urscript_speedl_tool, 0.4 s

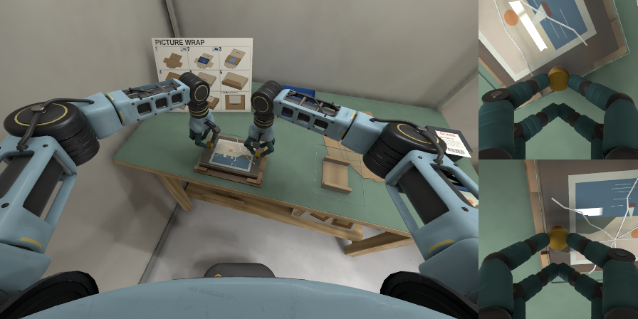R 73 509 399, 0 100 0, -95 0 31, 16, tips 19 -16 130, 19 16 130, -19 5 126, -19 -5 126. L -127 510 442, 0 100 0, -72 0 -70, 16, tips 18 16 130, 19 -16 131, -19 -4 126, -19 5 126. Base. Head 0 55. Camera 577, 0 82 57, 100 0 0

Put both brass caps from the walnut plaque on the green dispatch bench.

speedl(in_tool([0.015, 0.033, -0.001, 0.00, 0.01, -2.08]), a=5) # right
rq_move(252) # right
set_thumb([0.000, 0.000, 0.000]) # right
set_index([0.000, 0.000, 0.000]) # right
set_middle([0.000, 0.000, 0.000]) # right
set_ring([0.000, 0.000, 0.000]) # right
speedl(in_tool([0.015, 0.034, 0.000, -0.02, 0.01, -2.07]), a=5) # left
rq_move(252) # left
set_thumb([0.000, 0.000, 0.000]) # left
set_index([0.000, 0.000, 0.000]) # left
set_middle([0.000, 0.000, 0.000]) # left
set_ring([0.000, 0.000, 0.000]) # left
set_base([0.000, 0.000, 0.000])
set_head([0.00, 0.00])
